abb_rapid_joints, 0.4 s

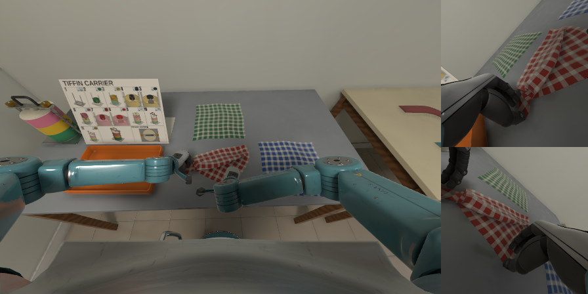R joints 55 15 -102 110 12 -103 116, 350 -38 26, 0 -1 -100, 95 -31 1, 23, tips 15 28 125, 21 65 126, 4 66 126. L joints 59 45 -97 115 12 -64 84, 420 150 31, 0 0 -100, -99 15 0, 23, tips 15 -28 125, 22 -66 125, 4 -65 126. Torso joints 346. Base. Head 0 55. Camera 127 0 611, 57 0 -82, 0 -100 0
T_ROB_R: MoveAbsJ [54.6,15.4,-101.6,109.7,12.1,-102.9,116.4], vmax, fine, tool0;
T_ROB_R: g_MoveTo 23.3;
T_ROB_R: Set_thumb [15.1,27.5,124.7];
T_ROB_R: Set_index [20.7,65.4,125.5];
T_ROB_R: Set_middle [4.1,66.1,125.7];
T_ROB_L: MoveAbsJ [59.2,44.7,-97.3,114.8,12.3,-64.0,84.2], vmax, fine, tool0;
T_ROB_L: g_MoveTo 22.7;
T_ROB_L: Set_thumb [15.2,-27.9,124.8];
T_ROB_L: Set_index [21.6,-65.8,124.9];
T_ROB_L: Set_middle [4.1,-65.4,125.5];
Set_torso [346.1];
Set_base [0.0,0.0,0.0];
Set_head [0.0,55.1];

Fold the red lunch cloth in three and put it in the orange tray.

T_ROB_R: MoveAbsJ [54.1,15.4,-101.9,108.7,11.5,-101.9,116.5], vmax, fine, tool0;
T_ROB_R: g_MoveTo 23.0;
T_ROB_R: Set_thumb [15.2,26.9,124.8];
T_ROB_R: Set_index [20.7,65.7,125.6];
T_ROB_R: Set_middle [4.4,66.2,125.6];
T_ROB_L: MoveAbsJ [57.7,43.8,-97.3,113.4,10.9,-63.9,85.2], vmax, fine, tool0;
T_ROB_L: Set_thumb [15.2,-27.5,124.8];
T_ROB_L: Set_index [21.6,-65.8,124.8];
T_ROB_L: Set_middle [4.1,-65.3,125.5];
Set_base [0.0,0.1,0.0];
Set_head [0.0,55.0];
